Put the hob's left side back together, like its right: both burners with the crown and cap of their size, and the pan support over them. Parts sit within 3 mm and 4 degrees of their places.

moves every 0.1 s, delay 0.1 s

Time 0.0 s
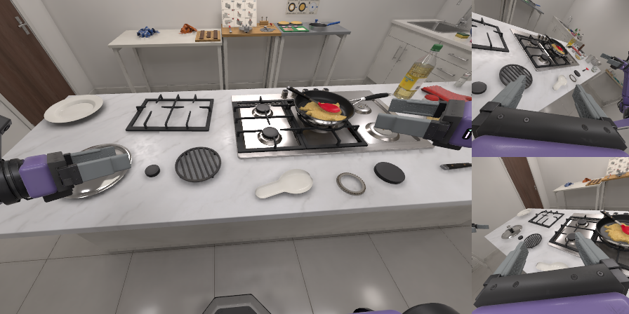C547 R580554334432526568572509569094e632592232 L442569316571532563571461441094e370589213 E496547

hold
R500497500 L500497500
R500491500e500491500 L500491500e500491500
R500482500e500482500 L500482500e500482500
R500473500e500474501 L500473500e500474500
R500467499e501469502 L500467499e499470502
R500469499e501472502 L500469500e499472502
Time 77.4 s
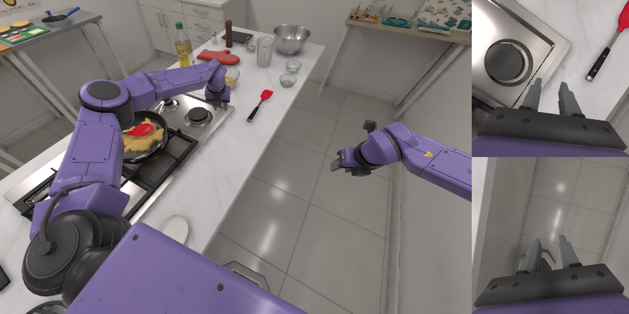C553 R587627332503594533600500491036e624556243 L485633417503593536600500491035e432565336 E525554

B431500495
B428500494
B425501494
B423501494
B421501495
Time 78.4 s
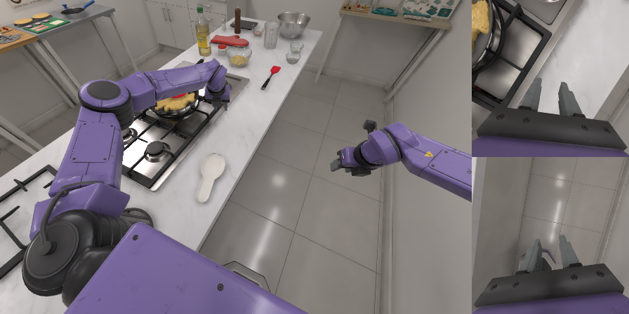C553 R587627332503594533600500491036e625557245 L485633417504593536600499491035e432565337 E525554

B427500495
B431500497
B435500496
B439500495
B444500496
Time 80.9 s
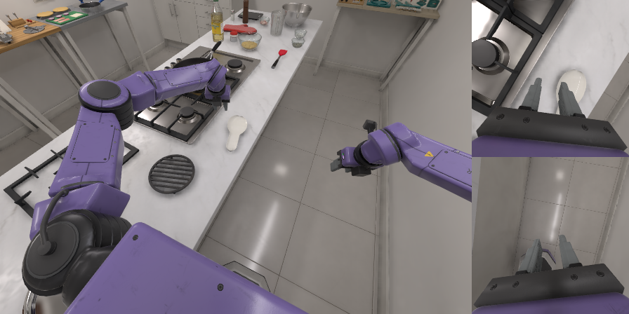C553 R587627332503594533600500491036e623557240 L485633417503593536600500491035e431565335 E525554

L498501501 B512500543
B514501552
R499500501 L498500500 B517501559
L498500500 B519501566
R499500501 B520501572
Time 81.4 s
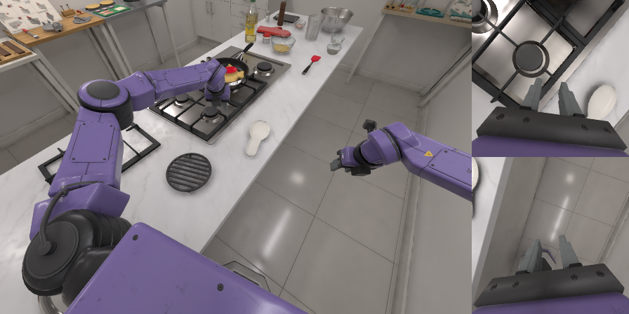C553 R587626332503594533600500491036e623556238 L485633417503593536600500492035e432565334 E525554

B521502578
R498500500 L498500500 B523502583
B525502585
B525502587
B525502589
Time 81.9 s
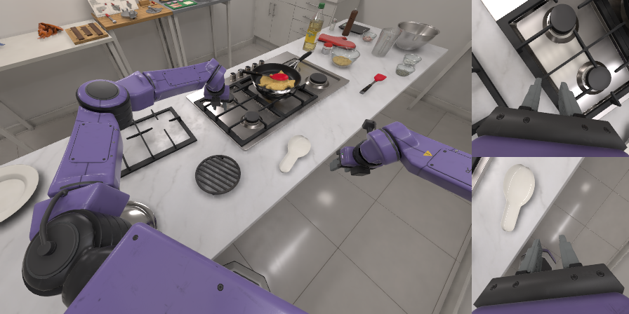C553 R586627332503594533600500491036e623556237 L484633417504593536600500491035e433565334 E525554

B525502590
B525502589
R499499500 B524502588
B524502585
B523502581
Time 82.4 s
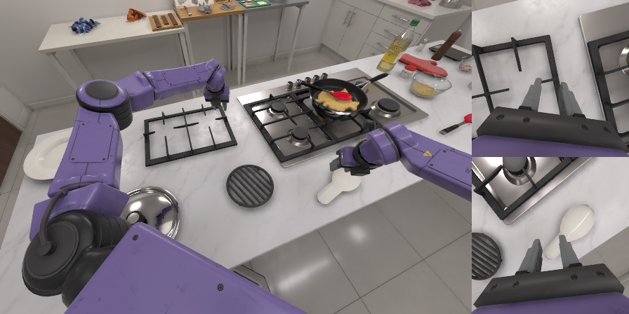C553 R586627332503594533600500491036e622556236 L484633417504593536600500491035e433565334 E525554

B522502575
B519502569
B518502562
L501499499 B516501555
R501499498 B514501547
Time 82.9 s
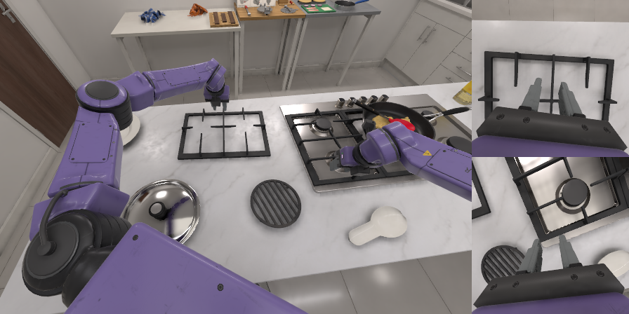C553 R586627332503594533600500491036e622556238 L484633417504593536600499491035e432565334 E525554

L502500500 B510501539
B508501531
L501499499 B506501521
B503501511
R501500499 L502499499
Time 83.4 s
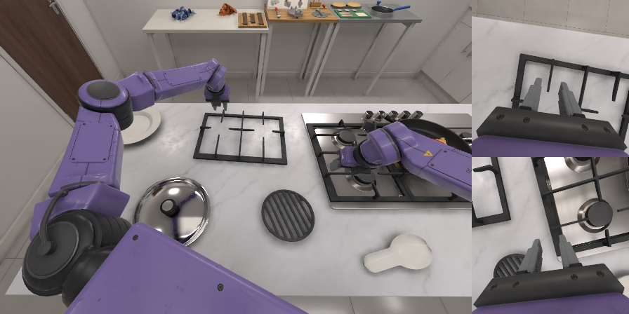C553 R587626332503594533600500491036e623556241 L485633417504593536600499491035e431565334 E525554

hold
R501500498
hold
hold
R499500501 B500500500
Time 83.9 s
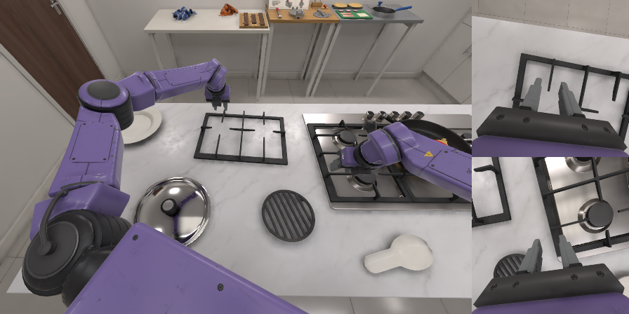C553 R587627332503594533600500491036e623556241 L485633417503593536600500491035e430565334 E525554

R495500503
R489501506
R479503512
R470504519499500500500
R459505526
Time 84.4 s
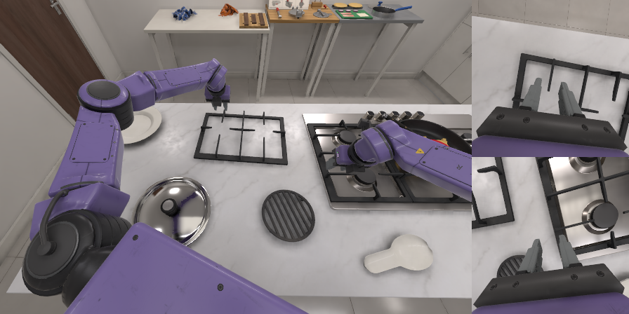C553 R582627335503594533600500491036e621556244 L485633417503593536600500491035e430565334 E525554

R451506531
R445507534499500500500
R442508535
R441507536
R441507536499500500500
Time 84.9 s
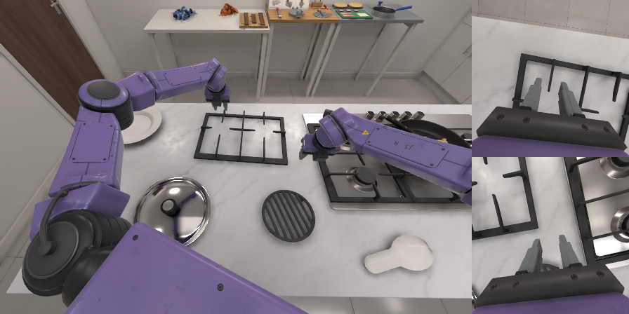C553 R562630348503595531600500491036e608557261 L485633417503593536600500491035e430565334 E525554

R442507536
R444508534
R451507530500500501500
R459507525
R470505518
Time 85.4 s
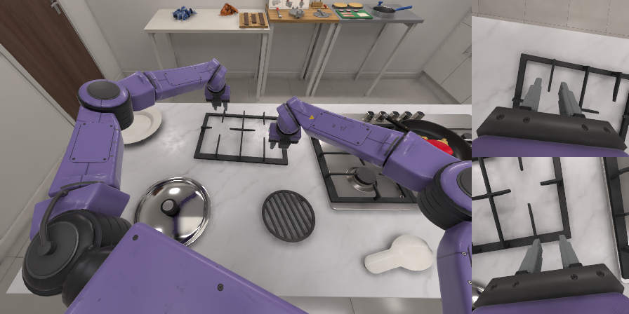C553 R540633362503596529600500491036e586562277 L485633417504593536600500491035e431565333 E525554

R480505512
R490502507
hold
R499500501
hold
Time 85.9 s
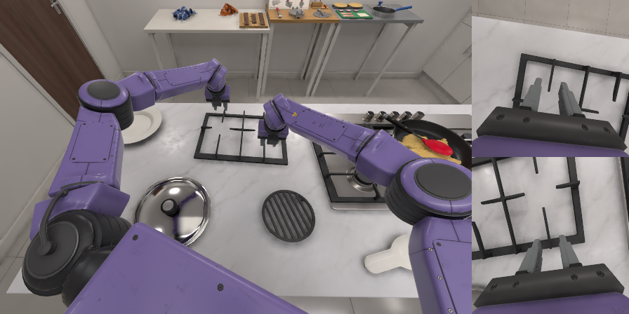C553 R533635366502596529600500491036e576566281 L485633417504593536600500491035e431565334 E525554

hold
R499505501499500500494 L501505502498500500494
R499511502497501500500 L501512503496500501500
R498520504496500500500 L503522506492500501500
R497525506495500500500 L504529508490501501500
R496528505496500500500 L504531508490501501500
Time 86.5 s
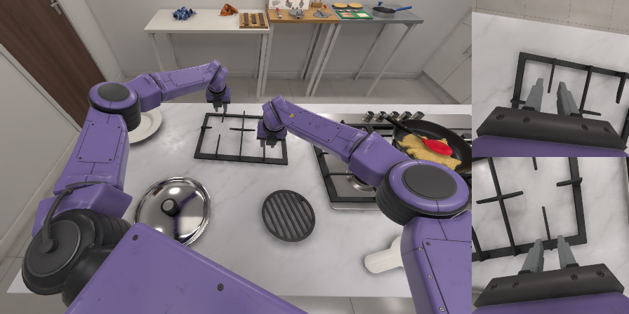C553 R532639367503596526600500490030e574568282 L486637418503595531600500491029e434567335 E525554

R497526504497500500500 L503529505493500501500
R499523502498500500500 L501525503496500501500
R500521500 L501522501498500500500
R500518500 L500520500
R500516500 L500517500
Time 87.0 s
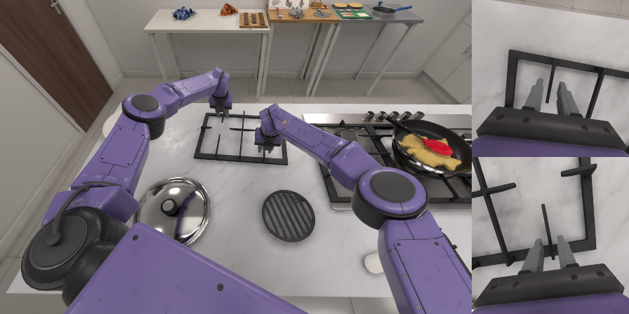C553 R531649368502598522600500491030e567575283 L486648420502597522600500491029e446575336 E525554

L500511500
R500505500
hold
hold
hold
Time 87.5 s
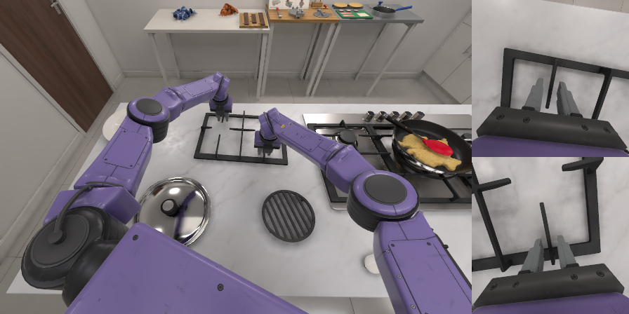C553 R531652368502597522600500491030e566578283 L486652420502597522600500491029e447577336 E525554

hold
R500500500500500500470 L500500500500500500470
hold
hold
hold
hold
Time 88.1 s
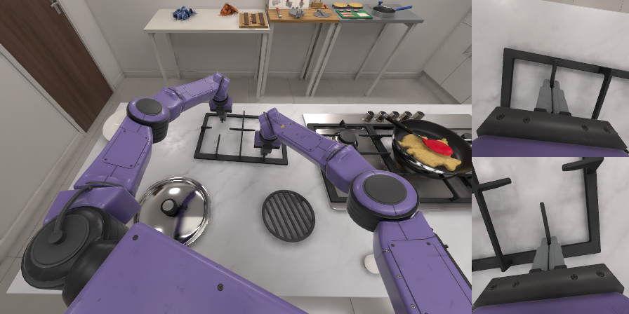C553 R531652368502597522600500491006e565578283 L486652420502597522600500491006e447577336 E525554

hold
R500497499 L500497500
R500493499 L500493500
R500485499 L500485500
R500474499 L500474500
R502463498 L500462497
R503451493 L501453493501499500500
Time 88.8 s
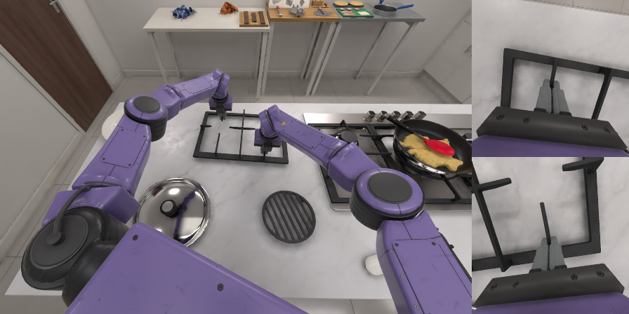C554 R531649367502598521600500491006e566576281 L486649419502598521600500491006e447576334 E525554

R506448488502498500500 L502446486502498500500
R509449485501498500500 L504448480501497500500
R512456482501496501500 L504453475502495500500
R515462478500495501500 L506461470501494500500
R518467475500494501500 L507466465501494500500
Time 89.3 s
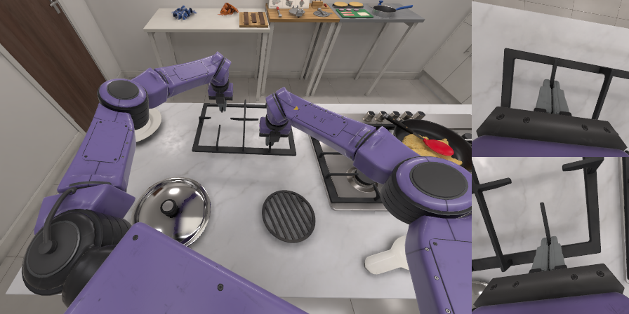C553 R534632364502598522600499495006e574565280 L487632414501598522600500495006e439565334 E525554

R520471471500493500500 L508469460500493500500
R521474469500493500500 L509472456500492500500
R522475468500493500500 L509474454500492500500
R522477468500493500500 L509475454500492500500
R521477469500492500500 L509476455500492499500
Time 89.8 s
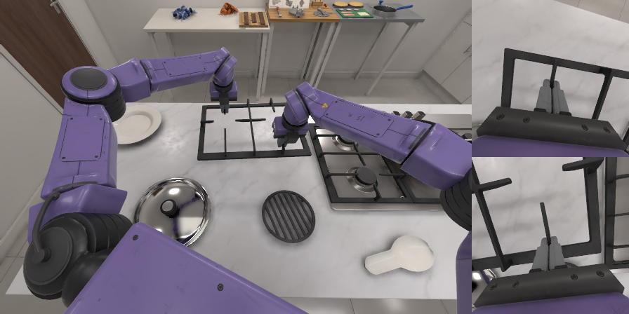C553 R542622353499597522600500505006e590557274 L491623398498597522600500505006e429557331 E525554

R521478470500493500500 L509476455500492500500
R521477470500492500500 L510476455500492500500
R521477469500493500500 L510476454500492500500
R521477469500493500500 L510476454500492500500
R520478470500493500500 L510476454500492500500
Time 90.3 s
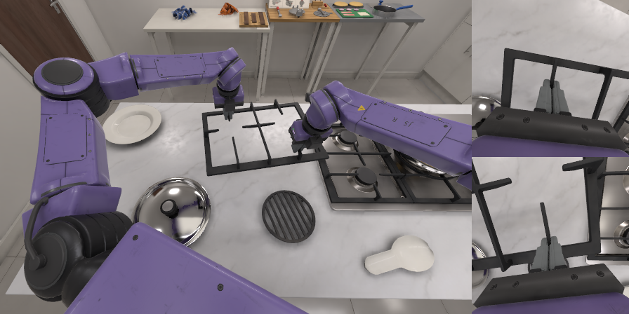C553 R551615342497598522599500517006e602551264 L495615381496597522599500517006e424552328 E525554

R520478471500492500500 L510476454500492500500
R519479472500493500500 L510477457500492500500
R517480474500494500500 L509479460500493500500
R513483478500495500500 L507482467500495500500
R510486483500496500500 L505485475500496499500
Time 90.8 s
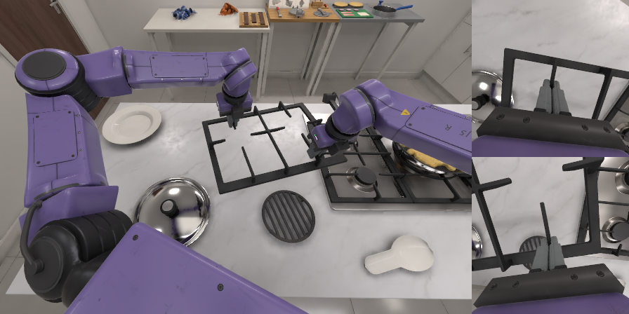C553 R559608332494598521596500527006e612548253 L499608364493597521596501527006e422547326 E525554

R506490489 L503489484
L501492491500498500500
L500494495500499500500
hold
hold
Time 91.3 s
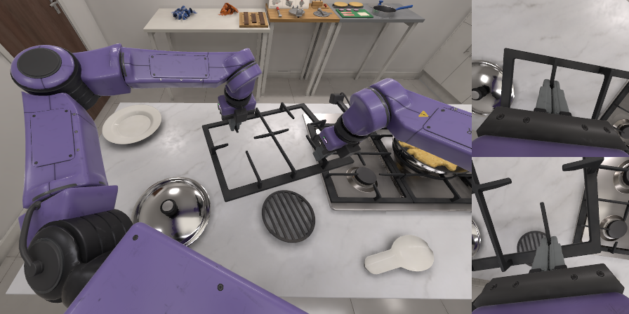C553 R561606329493598521595501530006e614547249 L500606359493598521595501530006e423545325 E525554

hold
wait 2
R499494496 L499494496
R499494495 L499493495
R499493494
R499494495 L499493495
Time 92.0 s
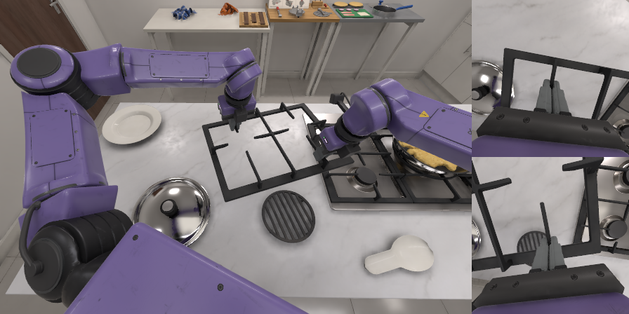C553 R561606329493598521595500530006e614547249 L500606359493598521595501530006e423545325 E525554

hold
hold
hold
hold
B500500504
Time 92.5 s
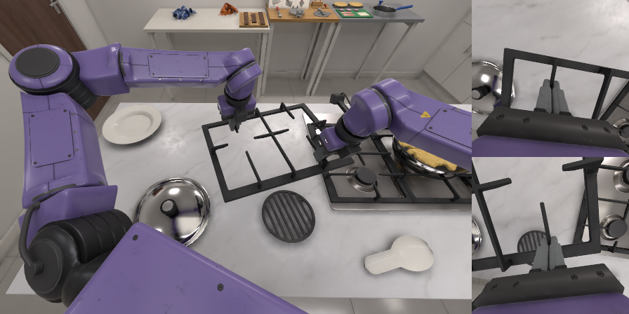C553 R561606328493598521595501530006e615547248 L500606358493597521595501530006e422545325 E525554

B499500509
B499500516
B498500522
B498500529
R498495498 L498495497 B497500535
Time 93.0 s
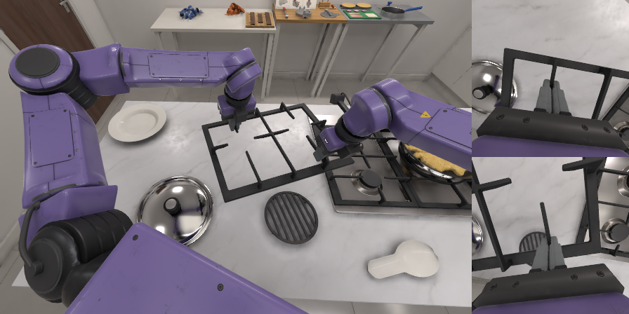C553 R561606328493598521595501530006e614547249 L500606358493597521595501530006e422545325 E525554

B497500540
B497500546
L498494497 B496500551
R498495497 B496500557
B495500561
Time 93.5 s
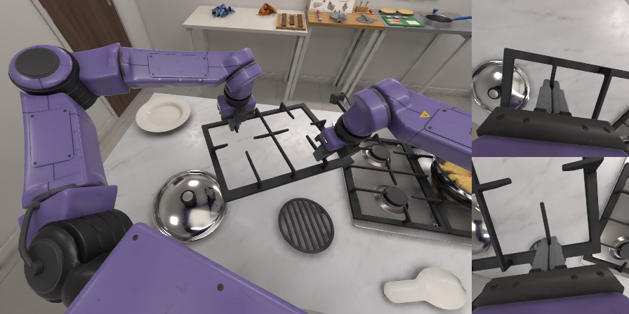C553 R561606328493598521595501531006e614547249 L499606358493597521595501531006e422545325 E525554

R498494497501500499500 B495500566
B494500570
B494500575
B494500578
L498495496 B494500582
